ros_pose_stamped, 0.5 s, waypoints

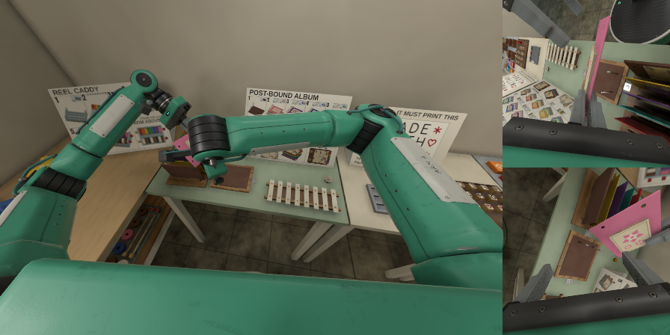R 458 150 1005, 44 25 -86, 75 43 51, 110. L 586 225 1010, -28 -68 -67, 1 70 -71, 5. Camera 132 7 1391, 64 4 -77, 6 -100 0
right_pose: {position: {x: 0.4580, y: 0.1499, z: 1.0050}, orientation: {x: 0.483, y: 0.836, z: 0.225, w: 0.134}}
right_gripper: {position: 0.1100}
left_pose: {position: {x: 0.5855, y: 0.2250, z: 1.0099}, orientation: {x: -0.059, y: -0.913, z: 0.383, w: 0.128}}
left_gripper: {position: 0.0048}

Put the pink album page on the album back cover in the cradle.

right_pose: {position: {x: 0.4579, y: 0.1500, z: 1.0050}, orientation: {x: 0.483, y: 0.836, z: 0.225, w: 0.134}}
left_pose: {position: {x: 0.5513, y: 0.1779, z: 1.0024}, orientation: {x: -0.326, y: -0.813, z: 0.446, w: 0.184}}
left_gripper: {position: 0.0003}
